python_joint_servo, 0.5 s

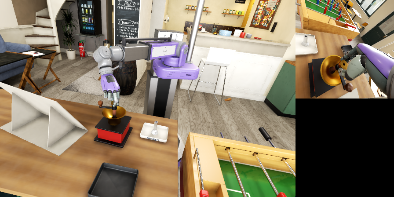R joints 51 92 166 36 -82 -75, 555 -444 211, 0 0 -100, 93 38 0, 25, tips 15 26 122, 25 65 123, 6 67 123, -7 29 64, -17 31 56. Torso joints 710. Base. Camera 1230 -431 612, -85 19 -48, 16 98 10
arm.servo_j([0.887, 1.606, 0.166, 0.621, -1.424, -1.307])
arm.gripper.move(0.025)
arm.move_thumb(0.015, 0.026, 0.122)
arm.move_index(0.025, 0.065, 0.123)
arm.move_middle(0.006, 0.067, 0.123)
arm.move_ring(-0.007, 0.029, 0.064)
arm.move_little(-0.017, 0.031, 0.056)
torso.move(0.710)
base.move(0.000, 0.000, 0.000)

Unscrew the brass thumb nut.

arm.servo_j([0.756, 1.611, 0.082, 0.053, -0.971, -0.090])
arm.gripper.move(0.037)
arm.move_thumb(0.015, 0.021, 0.122)
arm.move_index(0.024, 0.074, 0.123)
arm.move_middle(0.006, 0.073, 0.123)
arm.move_ring(-0.008, 0.029, 0.070)
arm.move_little(-0.017, 0.031, 0.064)
